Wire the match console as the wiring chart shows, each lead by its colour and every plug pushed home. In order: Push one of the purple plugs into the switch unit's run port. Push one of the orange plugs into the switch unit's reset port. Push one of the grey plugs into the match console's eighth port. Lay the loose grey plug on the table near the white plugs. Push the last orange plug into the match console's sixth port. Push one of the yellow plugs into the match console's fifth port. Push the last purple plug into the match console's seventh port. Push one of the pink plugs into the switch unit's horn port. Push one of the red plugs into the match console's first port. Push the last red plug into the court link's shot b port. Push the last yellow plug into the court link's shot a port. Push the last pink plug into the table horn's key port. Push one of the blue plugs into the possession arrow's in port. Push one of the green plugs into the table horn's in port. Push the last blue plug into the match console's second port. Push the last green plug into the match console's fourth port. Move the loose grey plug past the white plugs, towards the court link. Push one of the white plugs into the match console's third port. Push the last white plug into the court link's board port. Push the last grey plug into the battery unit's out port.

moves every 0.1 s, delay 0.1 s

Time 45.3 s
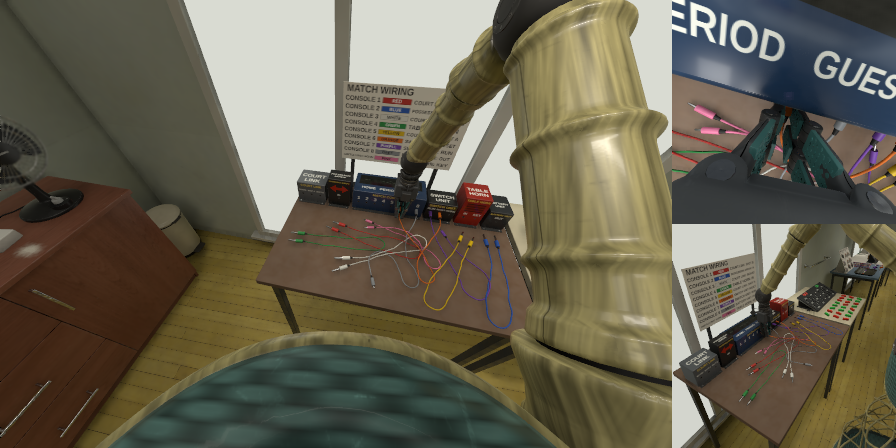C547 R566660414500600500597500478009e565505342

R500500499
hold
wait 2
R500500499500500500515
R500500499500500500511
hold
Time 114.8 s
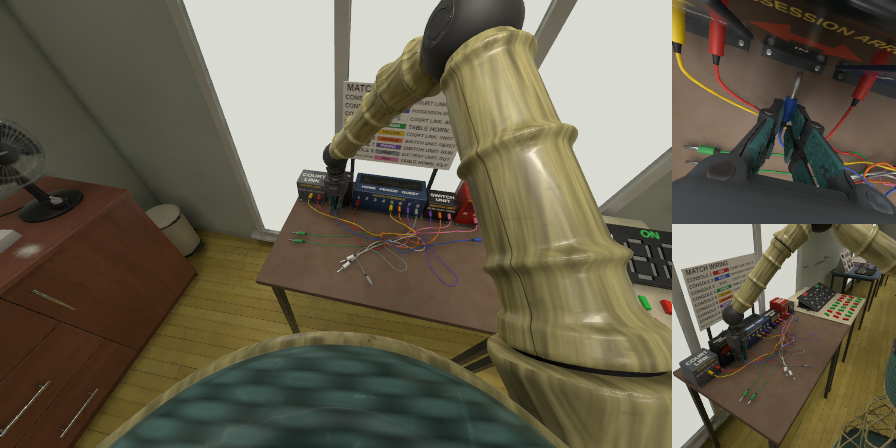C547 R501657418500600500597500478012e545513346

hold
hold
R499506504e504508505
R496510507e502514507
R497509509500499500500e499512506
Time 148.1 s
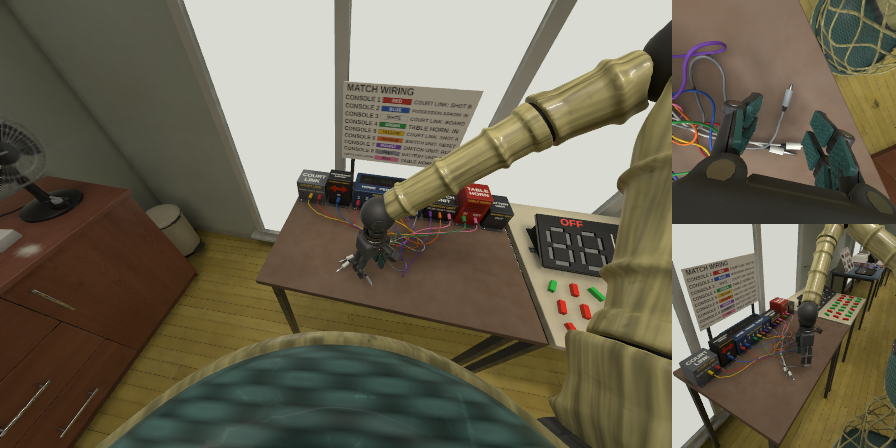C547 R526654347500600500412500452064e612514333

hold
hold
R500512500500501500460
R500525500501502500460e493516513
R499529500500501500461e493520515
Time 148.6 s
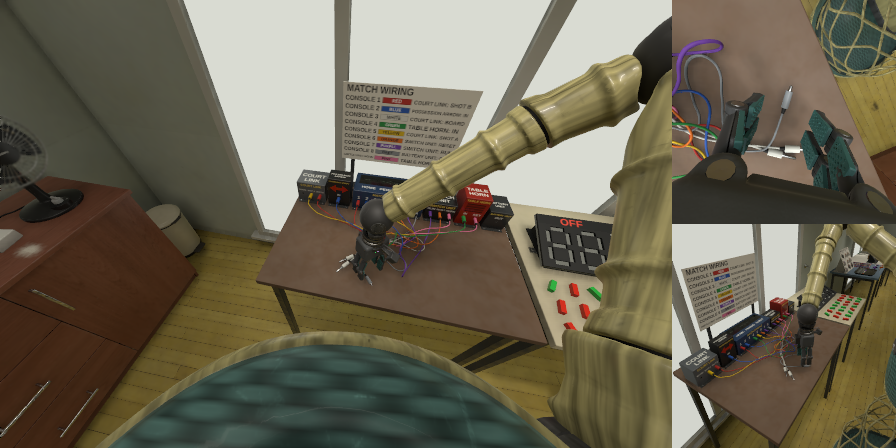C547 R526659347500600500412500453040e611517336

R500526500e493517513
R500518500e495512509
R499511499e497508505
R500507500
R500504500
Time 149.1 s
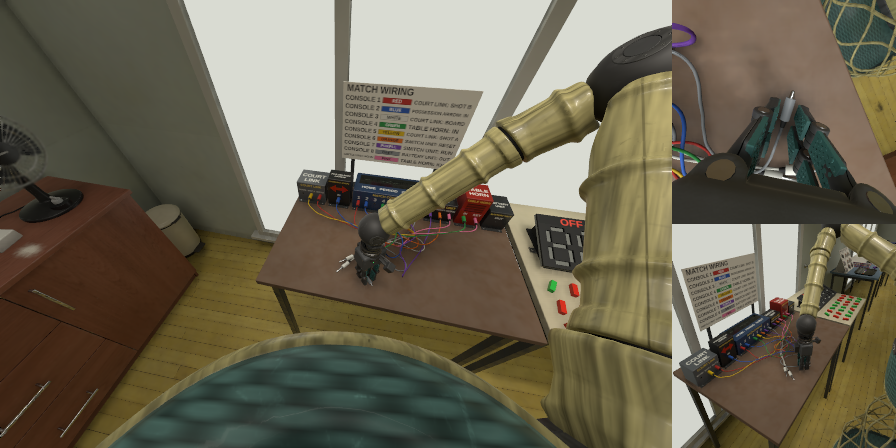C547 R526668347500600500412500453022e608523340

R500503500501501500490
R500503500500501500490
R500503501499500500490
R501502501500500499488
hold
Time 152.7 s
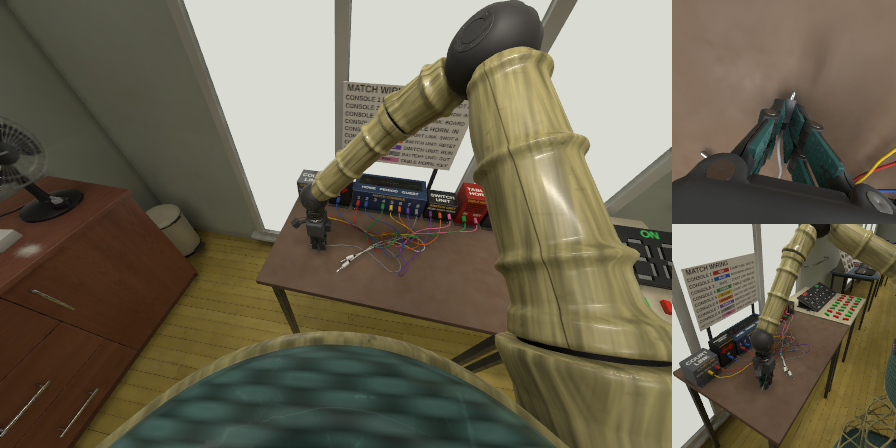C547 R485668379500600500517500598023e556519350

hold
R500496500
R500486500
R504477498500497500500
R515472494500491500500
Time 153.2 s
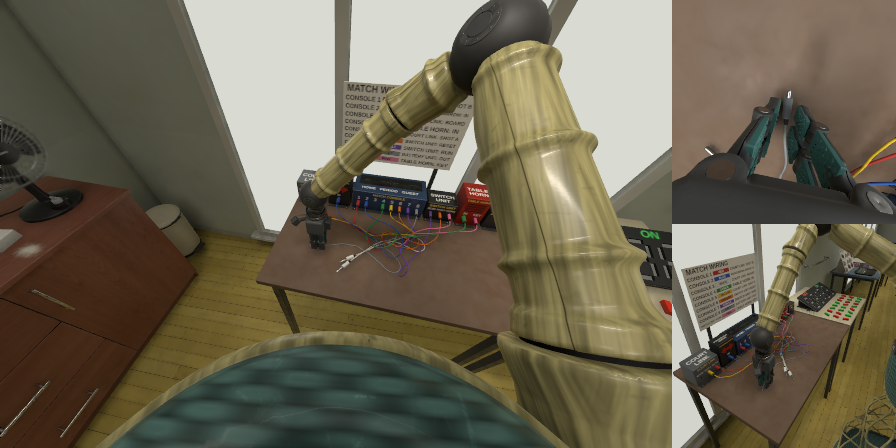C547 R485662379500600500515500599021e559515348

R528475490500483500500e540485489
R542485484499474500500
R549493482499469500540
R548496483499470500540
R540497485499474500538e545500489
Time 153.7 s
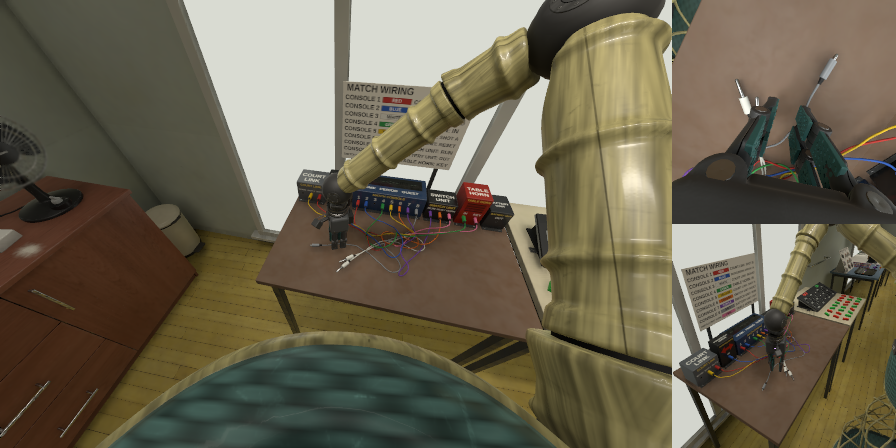C547 R507654371500600500469500595047e583509342

R530498488500480500500e536502491
R519499493500487500500e522501494
R509500497
hold
hold
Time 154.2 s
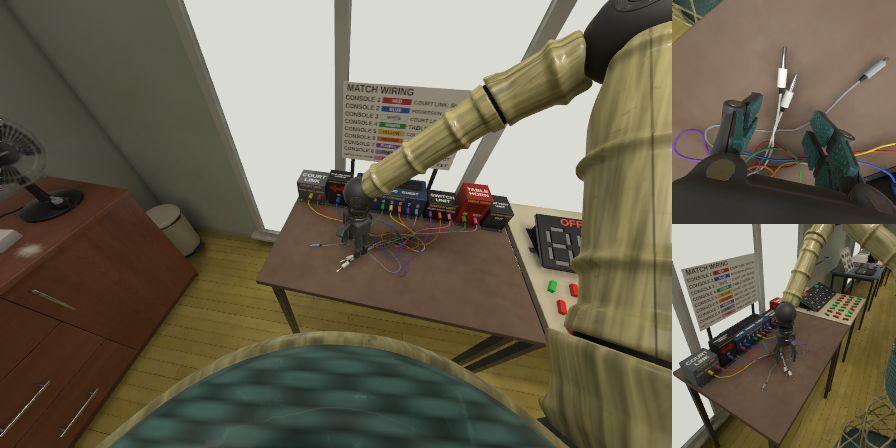C547 R516654367500600500450499586064e595510339

hold
R493503492500497500460
R485506484500494500500
R481507481500493499500
R480507481500492499500e481502507
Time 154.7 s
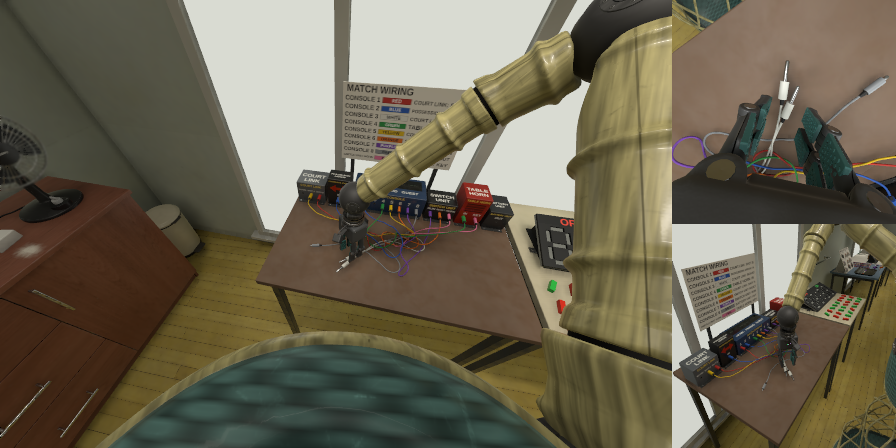C547 R511656362500600500444500583023e588509340

R481508480500492500500e483504507
R483509481499493501500e482502506
R487512486500494500500e483505507
R492515491500497500500e487509508
R496511496
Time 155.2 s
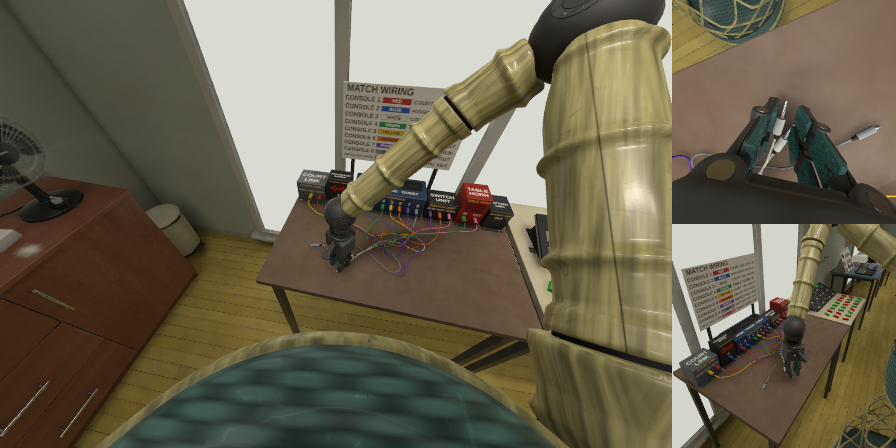C547 R503662353500600500435500576024e579512345

hold
R500500499
R500500499500499500495
hold
R500500500500500500500
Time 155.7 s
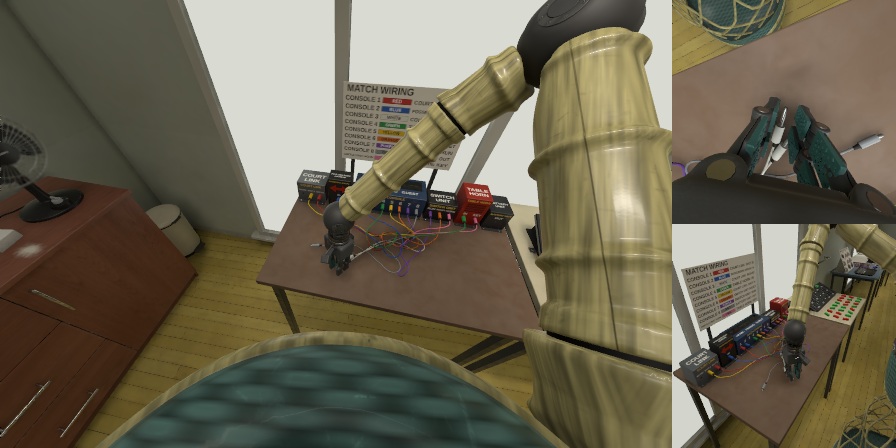C547 R503663353500600500434500575019e578513345

hold
R500500500
R500505500
R500511500
R500512500
R500509500
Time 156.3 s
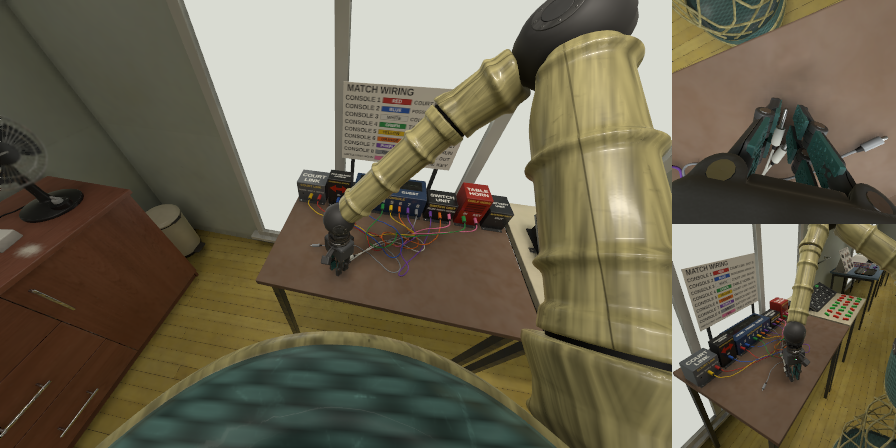C547 R503667353500600500434500575019e576515346

R500506500
R500506500
hold
R500502500500500500481
hold
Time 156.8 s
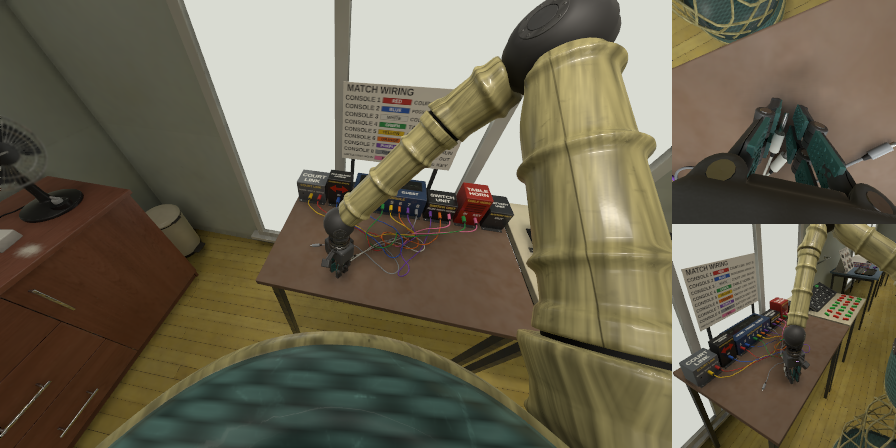C547 R503669353500600500434500575019e575516347

hold
hold
hold
hold
R498498493500496500500
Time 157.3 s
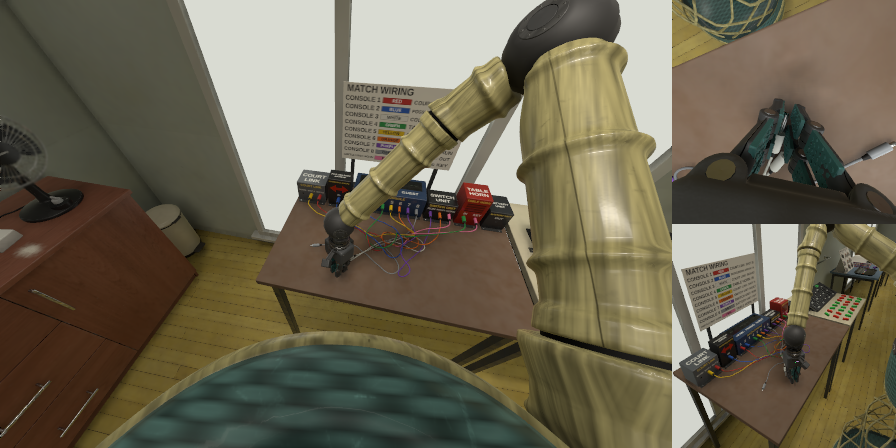C547 R503669353500600500434500575012e575516347

R497495485500492500500e498497498
R499495478500489500500e499494497
R503498474500487500500e499495498
R506500476499489500500
R506500482499493500500
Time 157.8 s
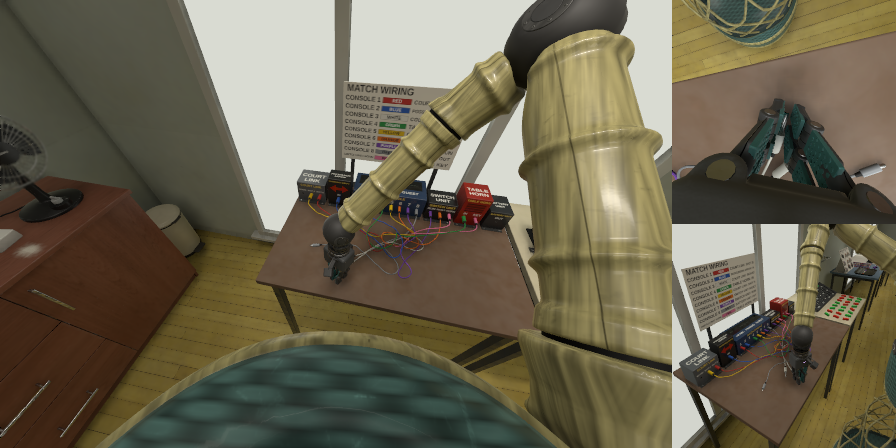C547 R503668343500600500422500562012e575513346

R502502495
R497503506
R496503508
hold
hold
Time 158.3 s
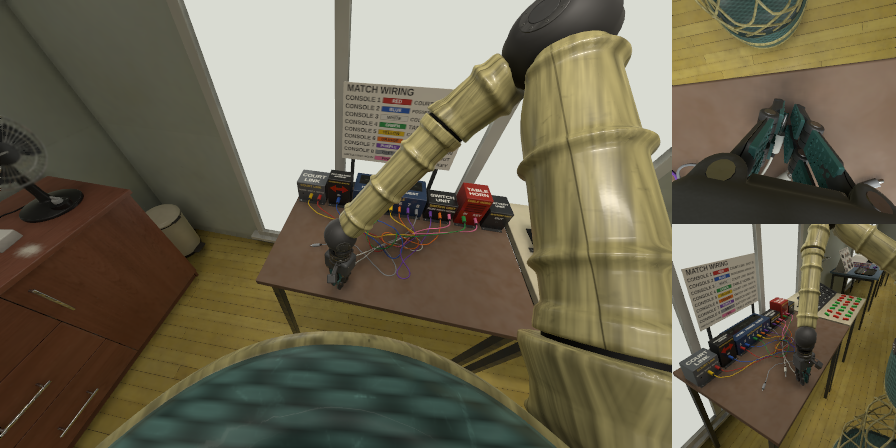C547 R503669342500600499419500559012e574514346

hold
hold
R500500500
R500499500500500500514
R500499500500500500511
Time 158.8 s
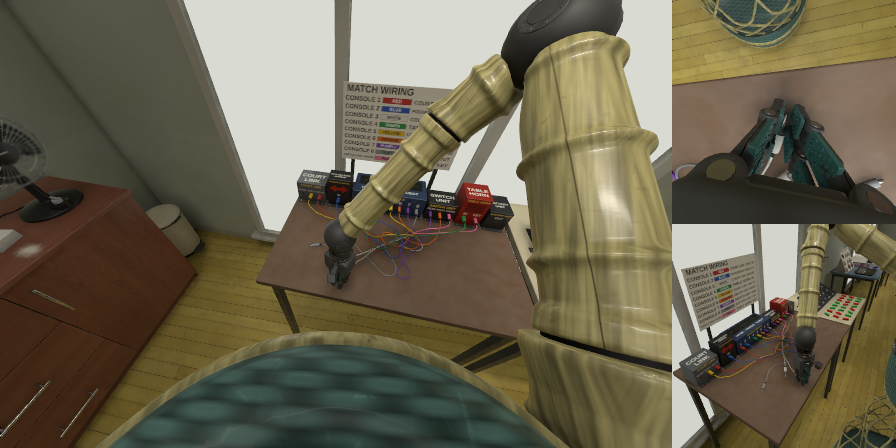C547 R503669342500600500420500559012e574514346

R500500500
hold
R500493500
R500481500
R504472504e517483487
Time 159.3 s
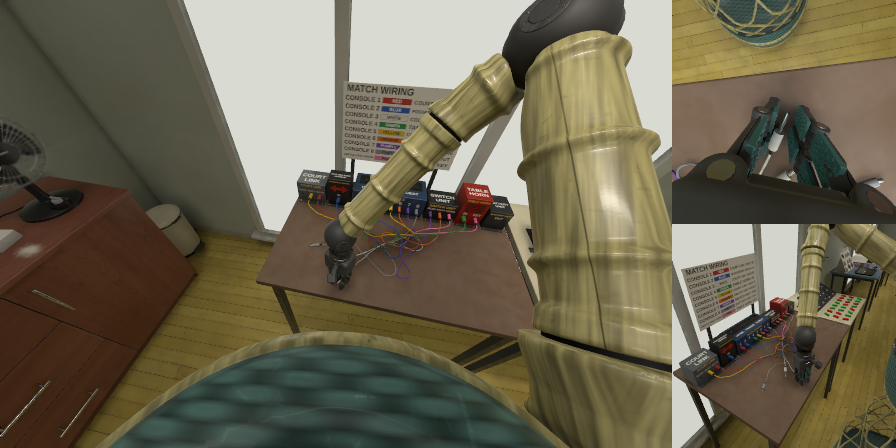C547 R504666342500600500420500559023e575511344

R511469513e529484484
R516476520500500500540e531491486
R516486521500500500540e527498491
R511494515500500500538
R504498507
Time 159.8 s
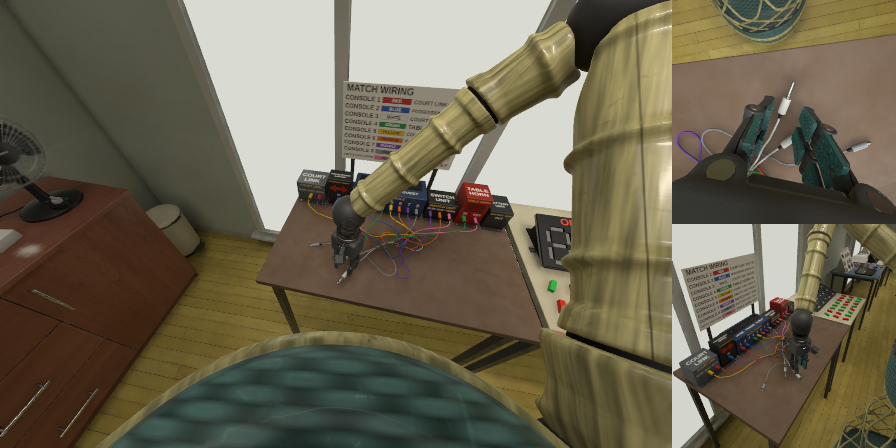C547 R510654351499600500420500559059e589506338

R501500501500500499500
R500500500
hold
hold
hold
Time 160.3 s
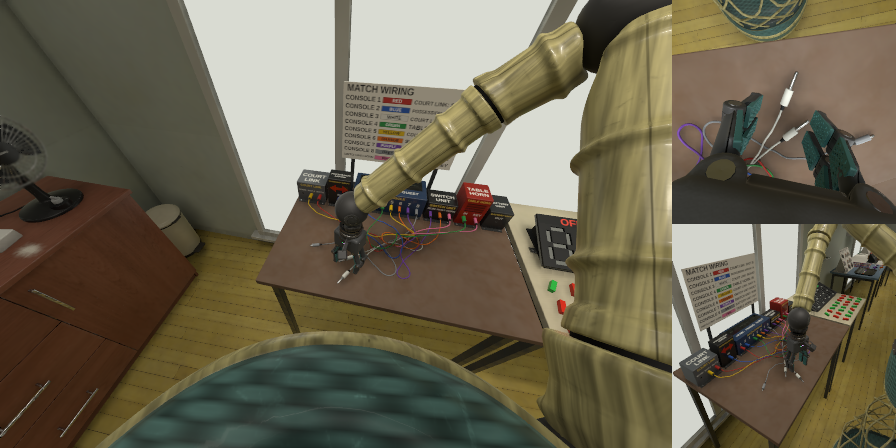C547 R511654352500600500420500559064e589506338

R500508499500503500460
R501516499500505500500
R501520499500505500500
R500520500500504500500
R500519500e493512509
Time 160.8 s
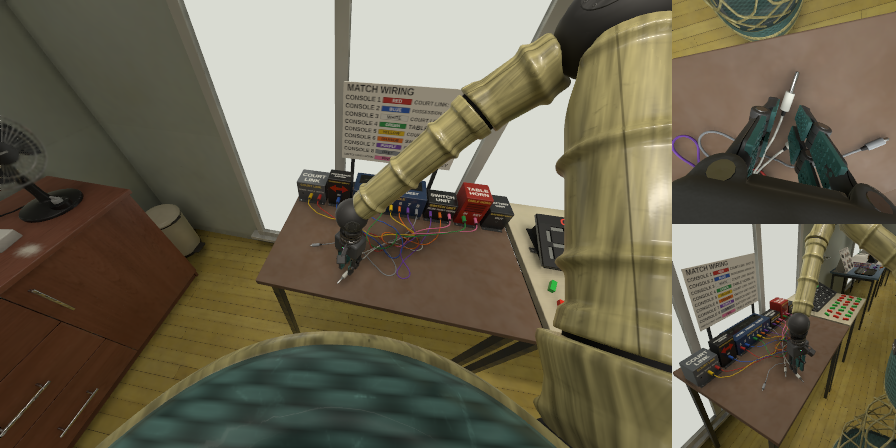C547 R511662351500600500424500565024e585510342

R500517500e495512508
R500513500e496509506
R500509500
R500506499
R500505499
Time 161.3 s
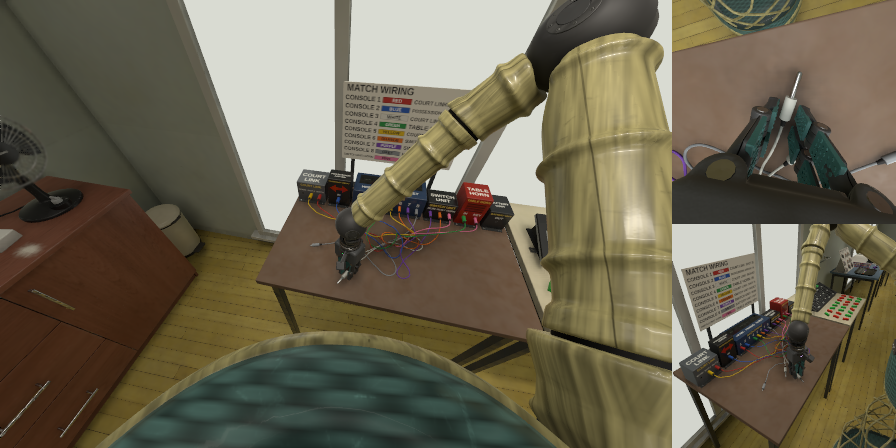C547 R511668351500600500424500565024e583515345

hold
R500503500500500500476
hold
hold
hold
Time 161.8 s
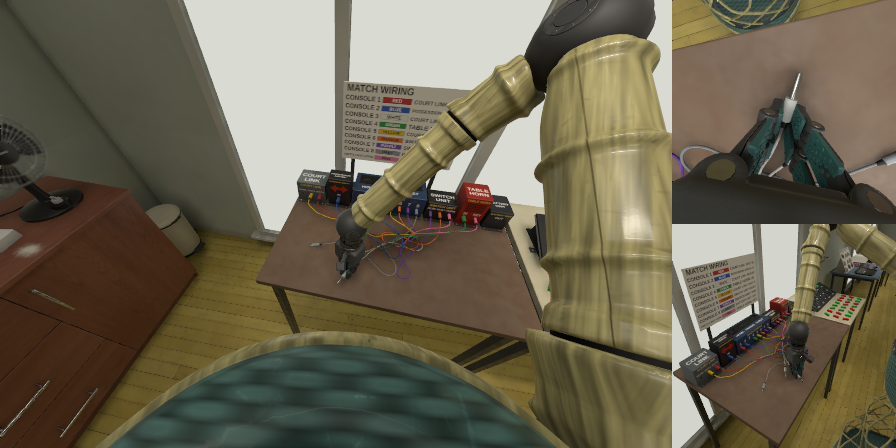C547 R511669352500600500424499565012e583515345

hold
hold
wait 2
R501490498
R501476499499502499500
R502463506500508500500e518479483
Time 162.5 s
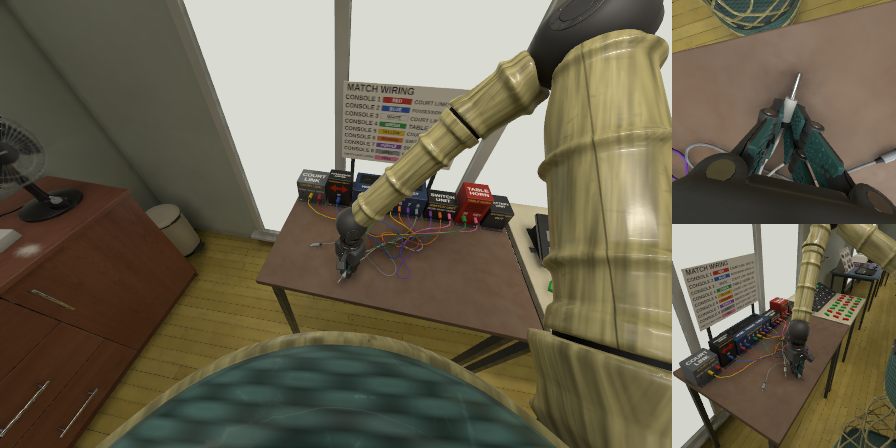C547 R511664351500600500425500566012e584511342

R505459512500516500500e523478481
R510470519500526500500e517483484
R512484524500533500500e508489490
R512494527500536500500e503494495
R513497527500536499500e499495497
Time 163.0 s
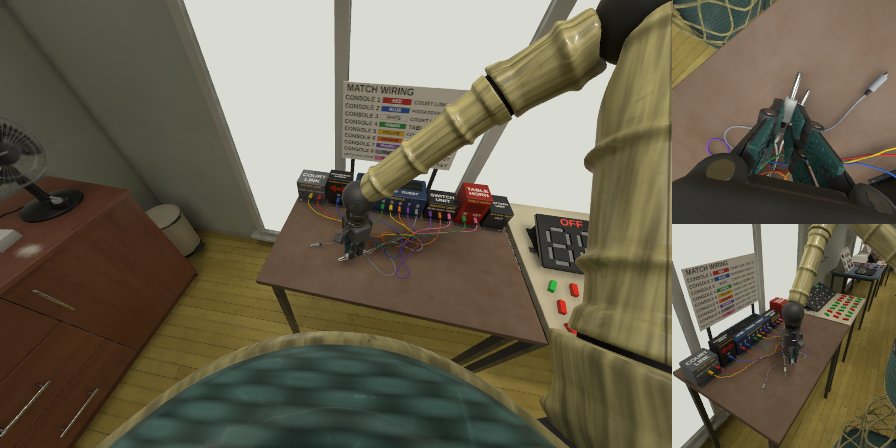C547 R516651362500600500466500594012e592503335

R513499526500536499500e496496498
R513500526501536499500e494495498
R513500526501536500500
R513500526501537500500
R513500525500536499500
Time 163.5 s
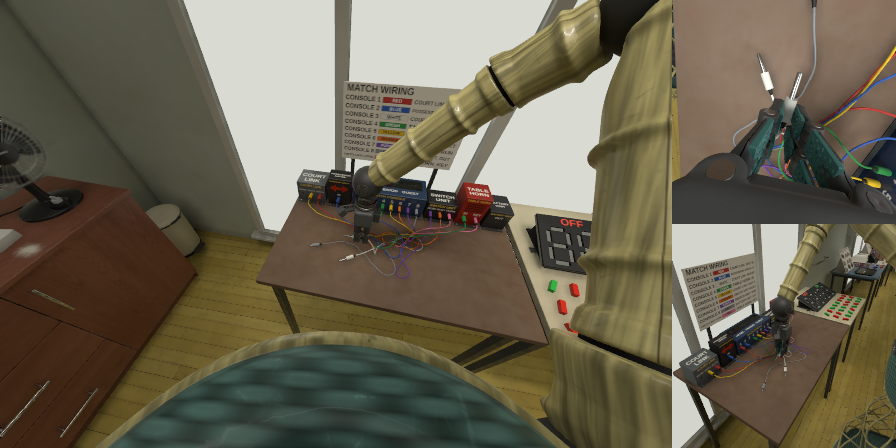C547 R524650376499600500535500594012e589501335

R513500526500536499500e491498502
R512500527501536499500e492499502
R513500526501536500500e490499502
R513500526500536500500e488498502
R512499526500536500500e487499503
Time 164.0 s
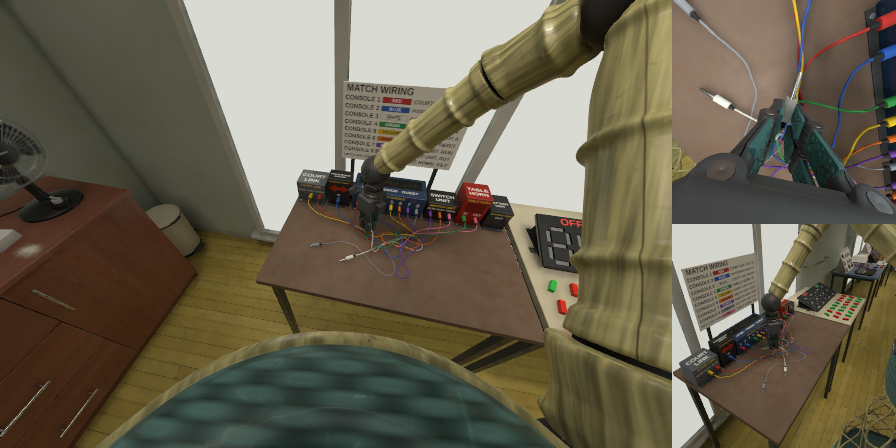C547 R531650391499600499587501550012e584500336

R513500526501536499500e487500504
R513501526501536499500
R513503526501535499500
R512506525500531499500
R508512521500520500500
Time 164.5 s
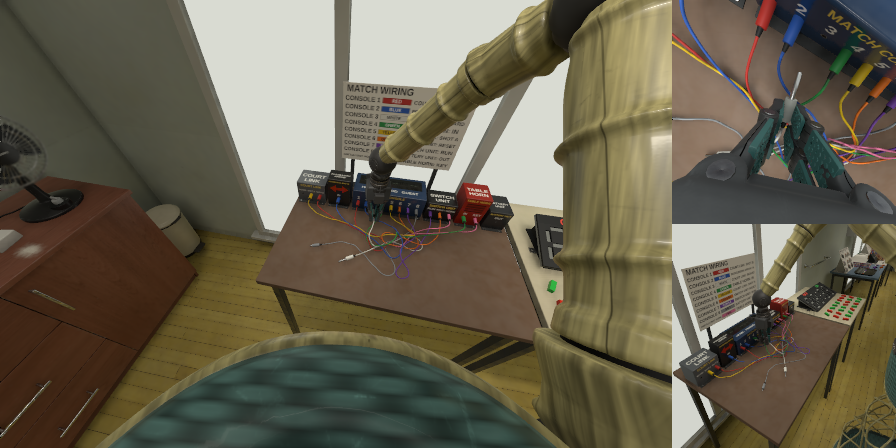C547 R538652405500600499599500486012e577502339

R505517515501508500500
R503512507501502500500
R500504501
hold
hold
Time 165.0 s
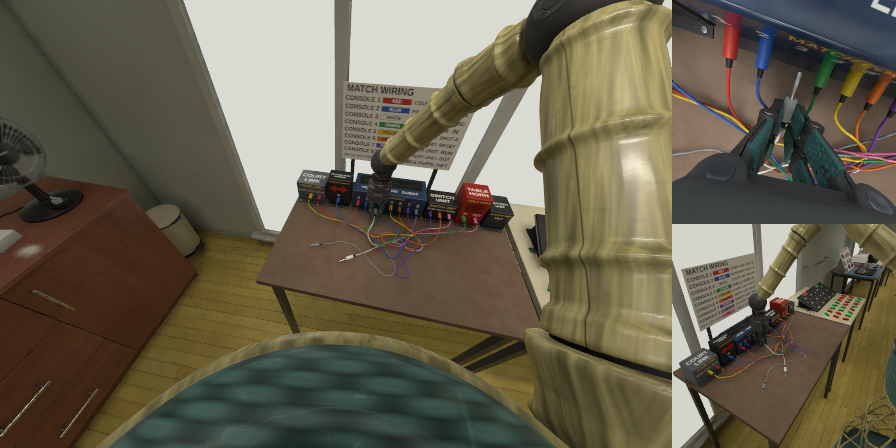C547 R540657409500600500598500478012e575507342

hold
R498504504500501500500
R496508508
R497508510
R499505509
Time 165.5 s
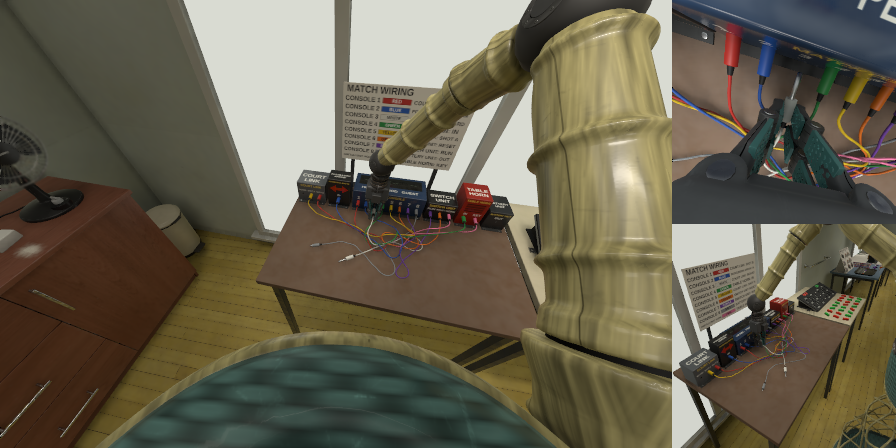C547 R539660412500600500597500477012e574510344

R501501510
R503499511e505508503
R503500513e506509503
R503500517
R503500517
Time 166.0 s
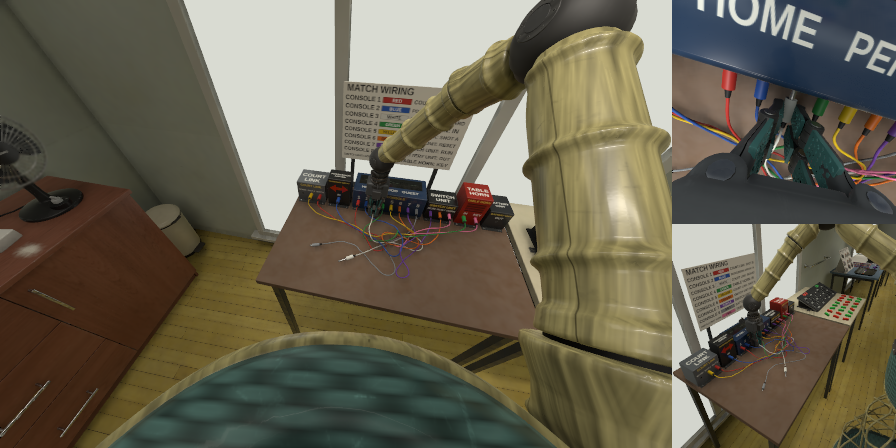C547 R540660419500600500597500477012e576514346

R503500516
R503500513
hold
R500500502
R500500499
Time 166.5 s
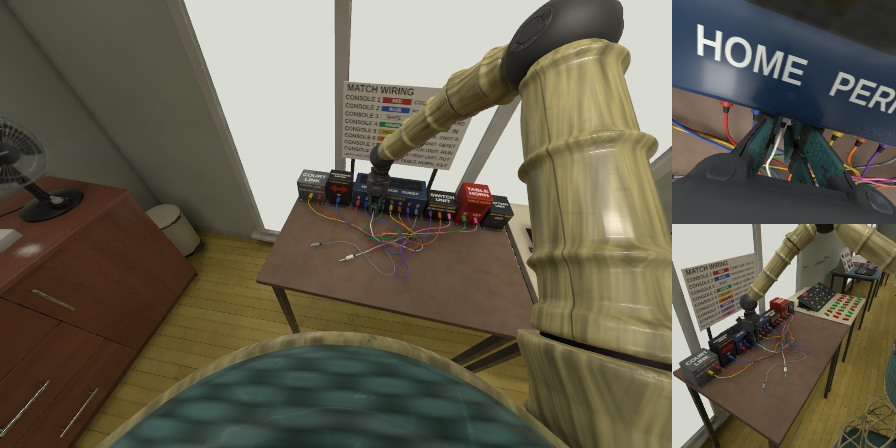C547 R541660422500600499597500477012e577516347

R499499498
hold
hold
R499499499500500500514
R499499499500500500511
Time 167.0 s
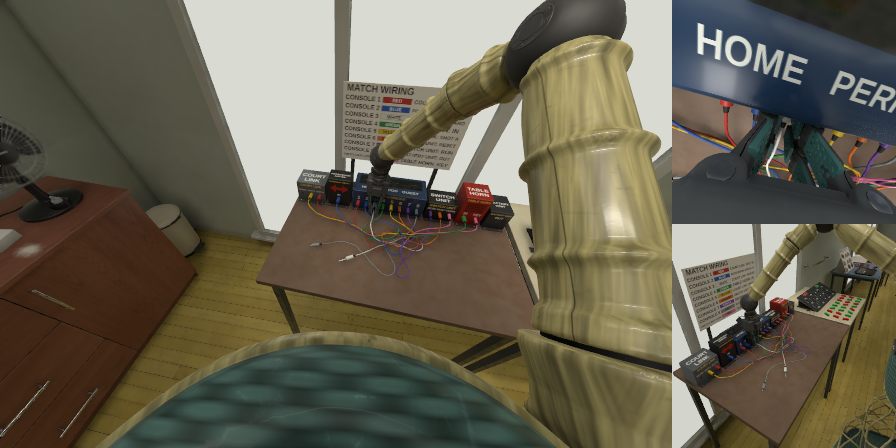C547 R540660421500600500597500477018e576515346

hold
R500500499
R500494499
R499482499500499500500
R496476492500491500500
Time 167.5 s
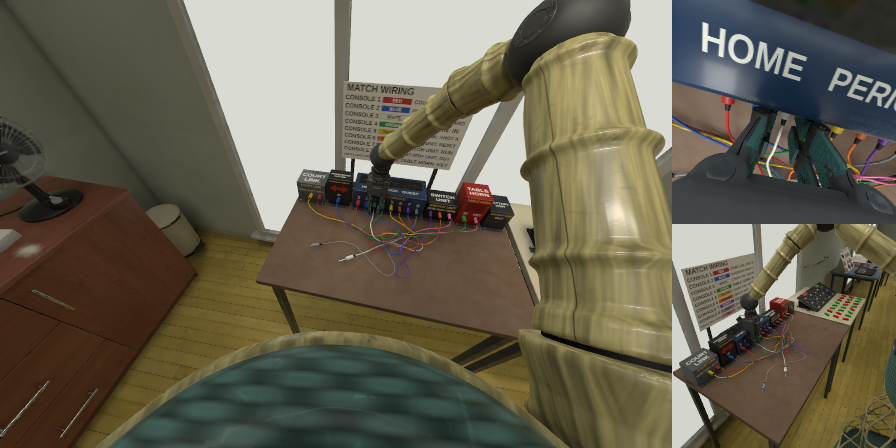C547 R540656421500600500598500478023e576513345

R492481481500478500500e512484489
R488490472500469500500e515488490
R486494468500464500500e515490491
R485497465499461500540e515493492
R485497465499460500540e515495493
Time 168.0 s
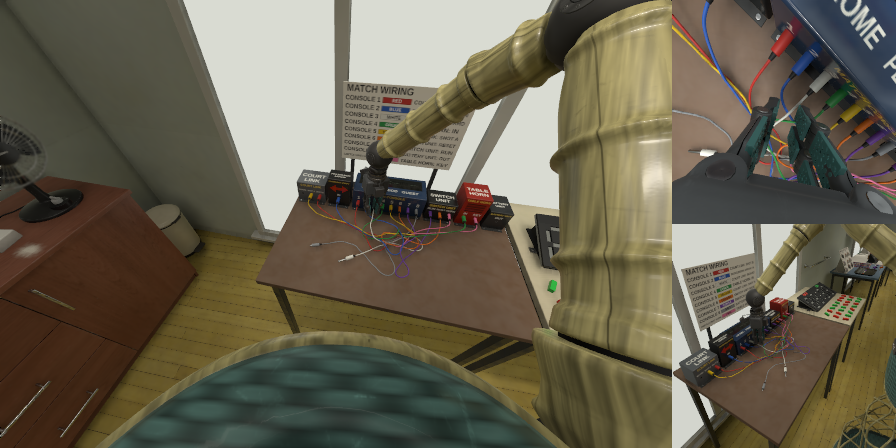C547 R534650406500600500594500535023e583506340

R485499465499460500540e514497494
R485501465499461500527e513498495
R485502465499461501500e512500497
R485503466499462501500e510501498
R485504465500461500500e509503499
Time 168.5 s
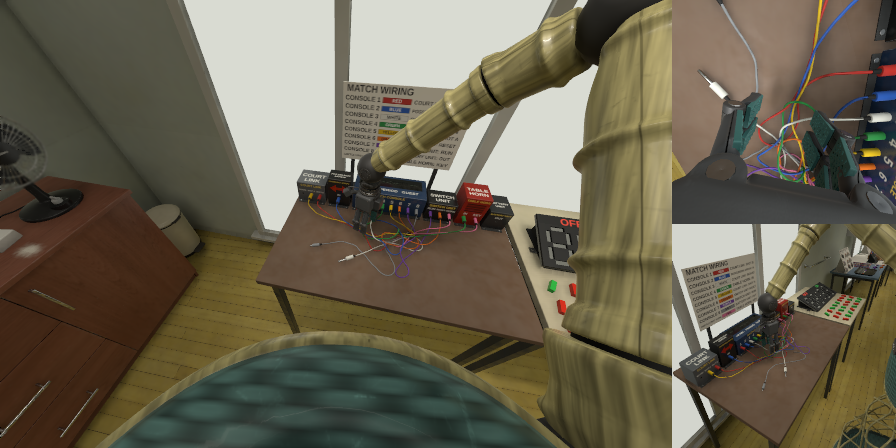C547 R526651387500600500544500590064e589505337

R485505465500461500500
R486505467499463500500
R486505469499465500500
R488504473499470501500e504505502
R491503480499478501500e505505502
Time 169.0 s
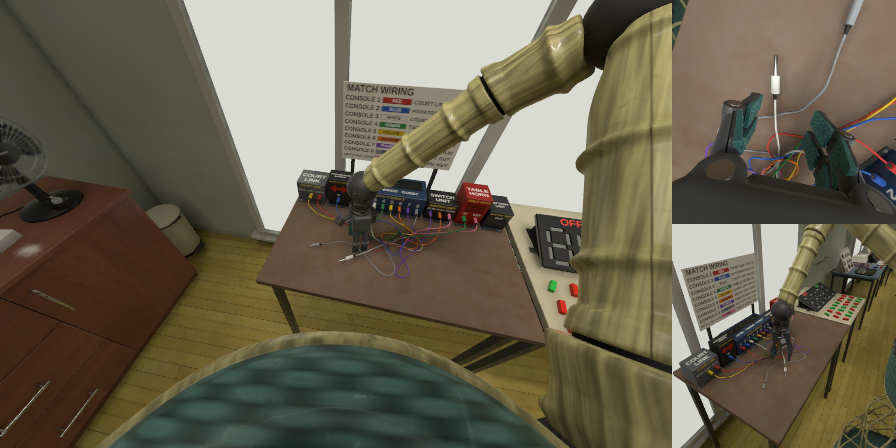C547 R518653370500600500477500597064e591506338

R495502488499487500500e502504502
hold
R499500499500499500500
hold
hold
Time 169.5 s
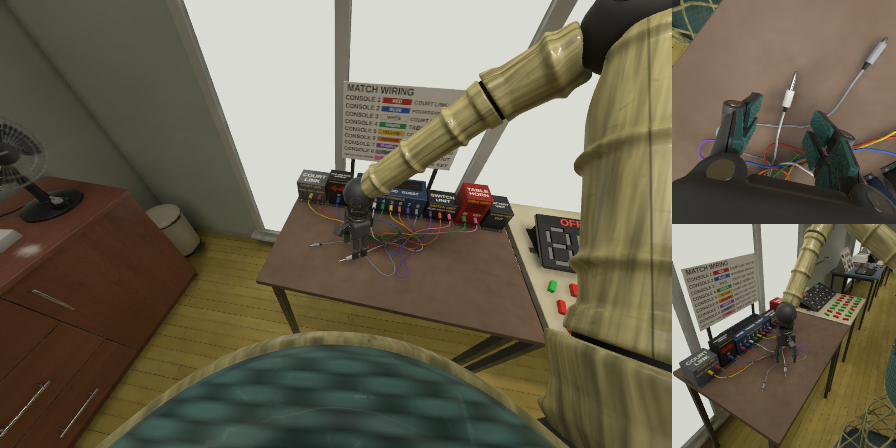C547 R517654366500600500465500594064e591507338

R500512502500500500460
R499525502500499500500
R499529501
R500526500e492516511
R500518500
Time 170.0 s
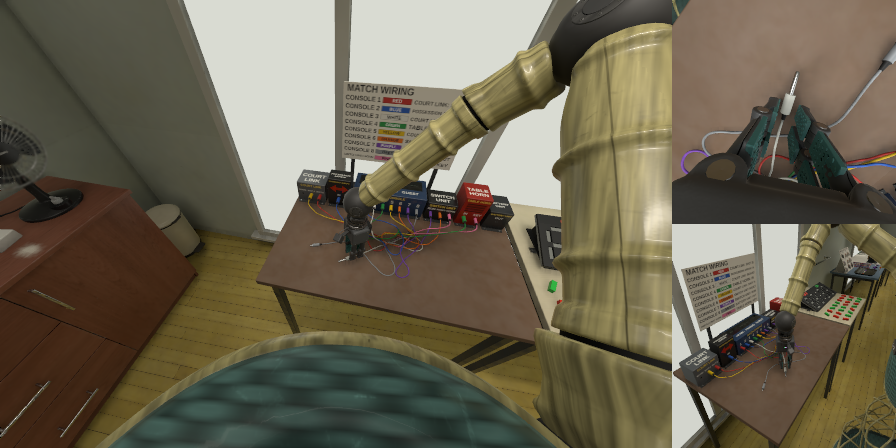C547 R517665367500600500465500593024e587513343

R500511500
R500506500
R500504499
hold
hold
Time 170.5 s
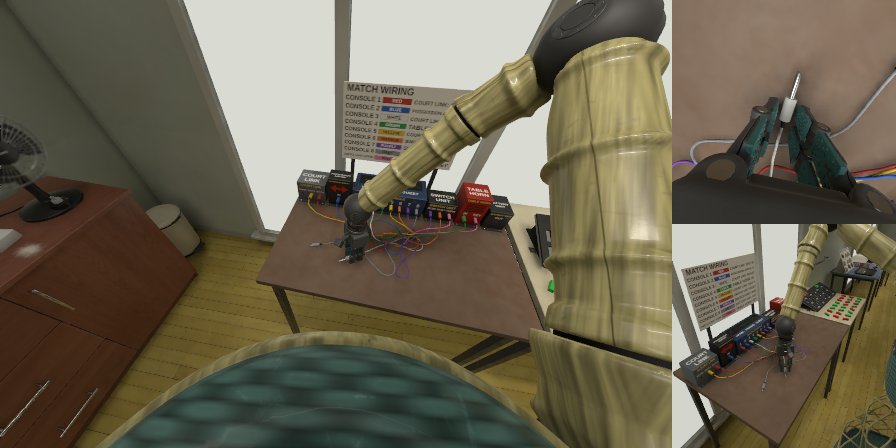C547 R517668367500600500465500594024e585515345

hold
R500502499500500500476
hold
hold
hold
hold
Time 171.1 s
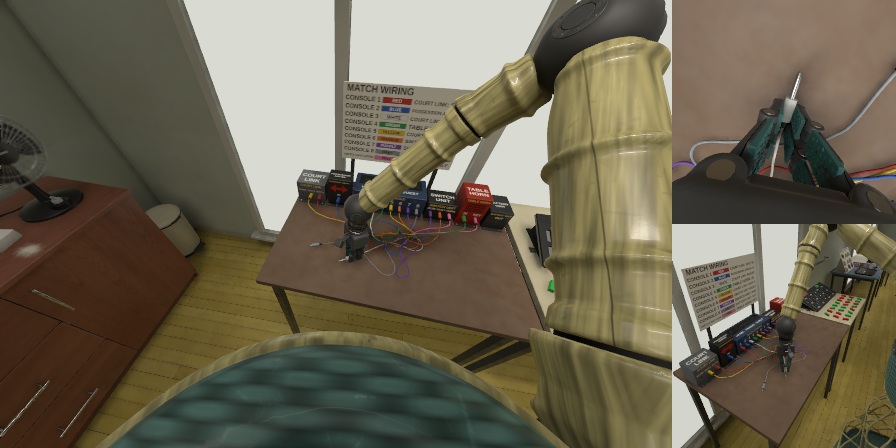C547 R517668367499600500465499594012e586515345

hold
R500489500
R498475501500501499500
R492462507500507500500e508480487
R485459515499516500500e503483489
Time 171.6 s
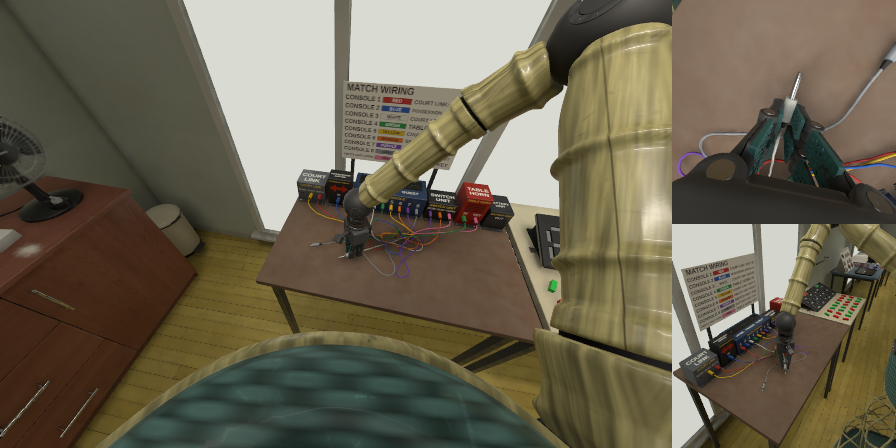C547 R515659368500600501469499595012e587509341

R476470525499526500500e486488497
R468485531500534500500e470496505
R464494535500537499500e461500509
R465497535500537500500e458503509
R466499535501538500500e457504508
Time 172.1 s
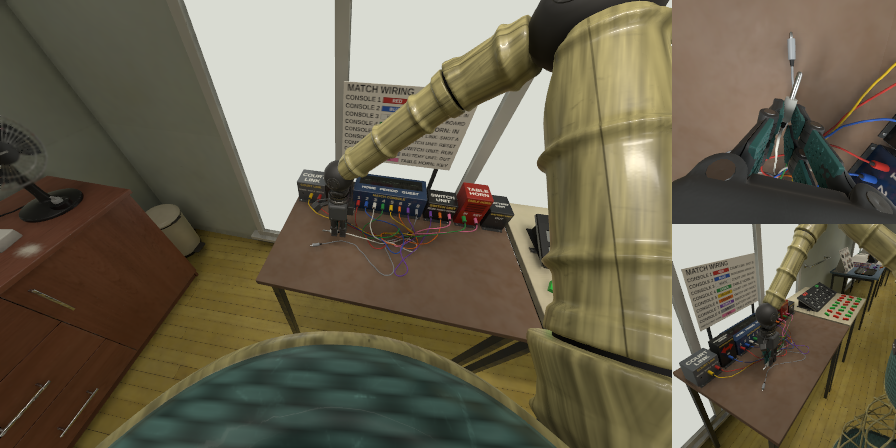C547 R499650385500600499530501596012e572507343

R466500534502538500500e457506508
R465500534501537500500
R465500534501537500500
R466500534501537500500
R466500534501537500500e458513504
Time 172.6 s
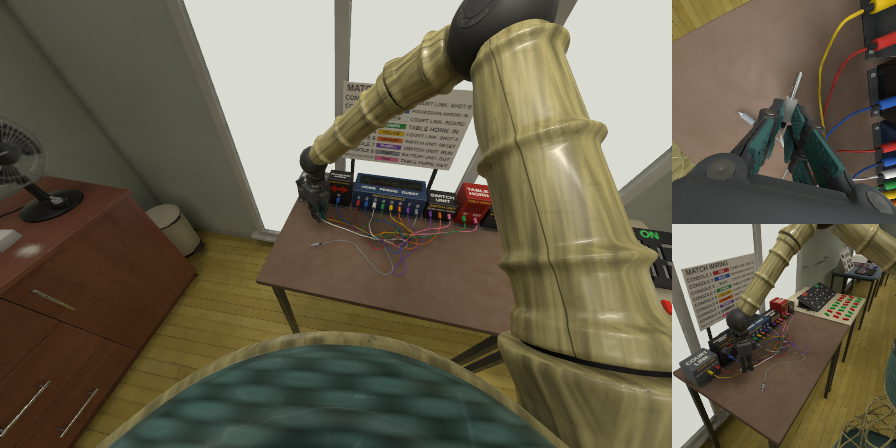C547 R481650404500600499585500552012e548512346

R465499535501538500500e458516503
R466500534501537500500e458518502
R467502534501536500500e459522503
R470505532501533500500e463525503
R481512525501521500500e476526505
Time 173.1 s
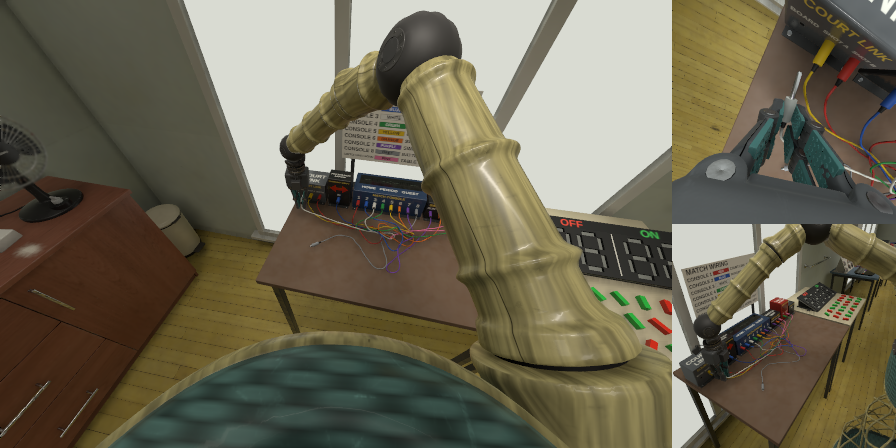C547 R463651423500600499599500486012e526524349

R493518517502509500500e489522506
R499513509e497512504
hold
R500499499500500500500
hold
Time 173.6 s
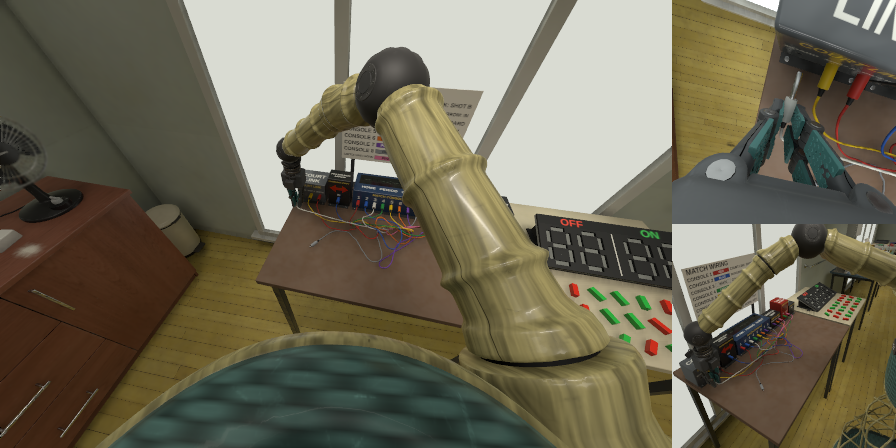C547 R461656427500600500597500477012e523530350

R501500500
hold
R500500500
R499505503
R498510506
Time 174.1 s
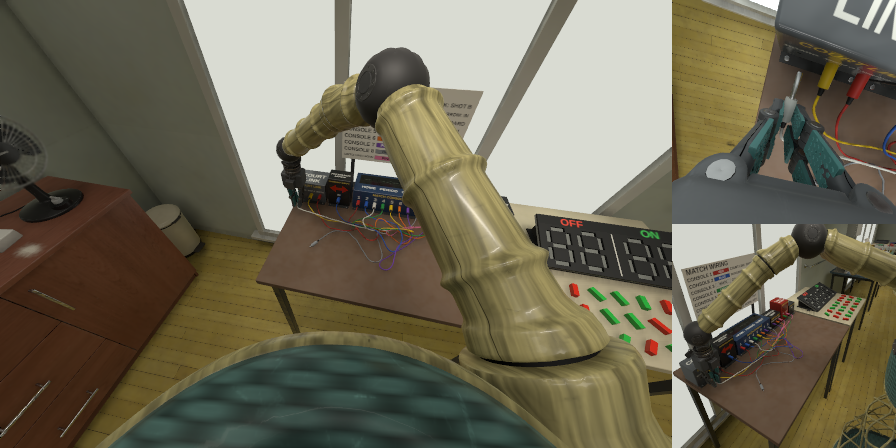C547 R461657428500600500597500478012e523532351

R498510508
R499506509
R500501510
R502500511
R503500514
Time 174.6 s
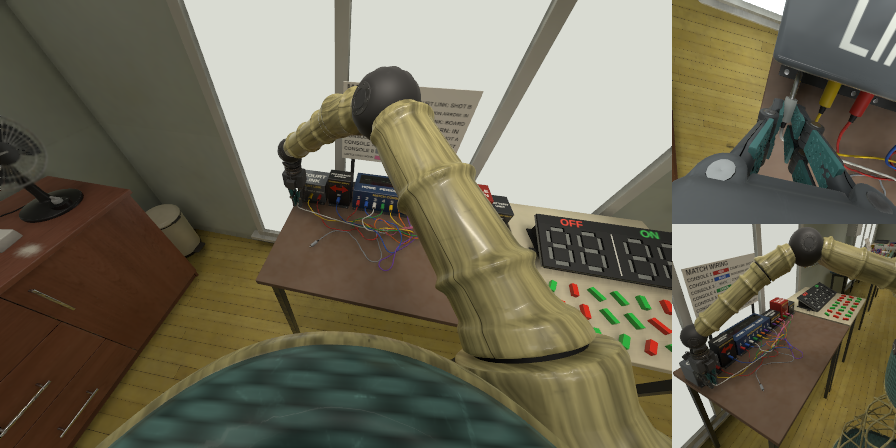C547 R461660433500600499598500478012e522538353

R504500517
R504501518
R504501517501500500500
R503500514
hold
